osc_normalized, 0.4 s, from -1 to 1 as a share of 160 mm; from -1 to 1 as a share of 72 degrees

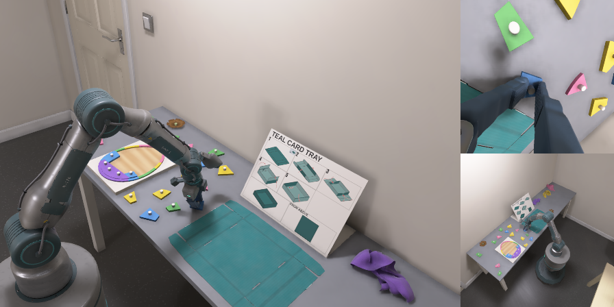R 545 -257 775, 31 3 -95, 94 10 31, 18. Base. Camera -430 -756 1768, 76 29 -57, 39 -92 5

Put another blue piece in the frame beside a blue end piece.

[-0.003, 0.001, -0.015, 0.000, 0.000, 0.000, 0.84, 0.000, 0.000, 0.000]
